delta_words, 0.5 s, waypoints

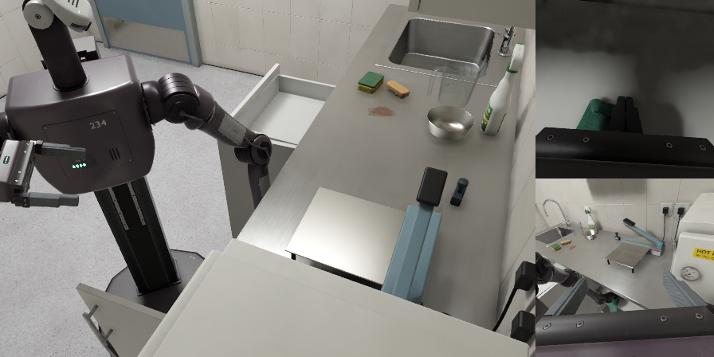R -369 516 564, 92 33 19, 18 5 -98, 110. L 147 1244 758, 74 58 -35, -43 0 -90, 0. Camera 1788, -3 69 72, 100 4 0

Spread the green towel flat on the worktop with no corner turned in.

R right 0 tipaway 0 L left 37 away 52 tipaway 1 tipleft 2 open 1
